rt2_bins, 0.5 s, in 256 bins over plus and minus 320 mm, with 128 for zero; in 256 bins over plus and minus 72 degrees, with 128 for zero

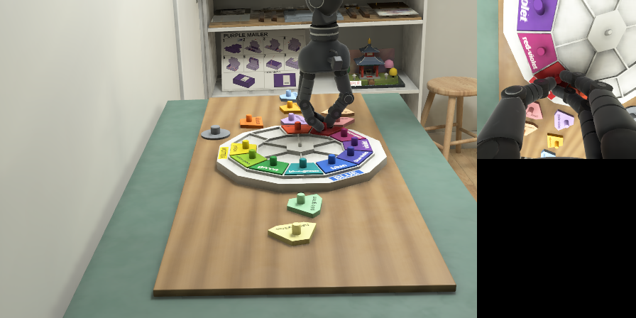R 651 -196 63, 0 0 -100, 84 55 0, 0, tips 0 -12 176, 15 15 178, -15 2 175. Base. Camera 265 1132 510, 38 -85 -36, -92 -39 -4

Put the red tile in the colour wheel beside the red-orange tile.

0 128 128 128 128 128 128 250 128 123 130 128 135 130 128 130 128 128 128 128
